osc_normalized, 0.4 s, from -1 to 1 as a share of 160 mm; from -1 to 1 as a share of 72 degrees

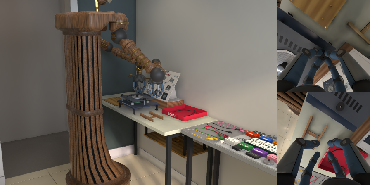R 450 -265 188, 0 0 -100, 94 -35 0, 43, tips 0 -32 179, 32 0 179, 0 31 179, -32 0 179. L 571 120 136, 0 1 -100, 25 97 0, 20, tips 0 18 179, 20 0 179, 1 -22 179, -20 -1 178. Base. Camera -1232 -2184 789, 60 77 -22, 79 -61 0

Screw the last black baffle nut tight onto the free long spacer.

[0.000, 0.000, 0.000, 0.000, 0.000, 0.000, 0.55, 0.000, 0.000, 0.000, 0.000, 0.000, 0.000, 0.000, 0.000, 0.000, 0.000, 0.000, 0.000, 0.002, -0.012, -0.002, -0.005, 0.002, -0.600, 0.95, 0.000, 0.004, -0.006, 0.000, 0.000, 0.000, 0.000, 0.000, 0.000, -0.002, -0.007, 0.004, 0.000, 0.000, 0.000]
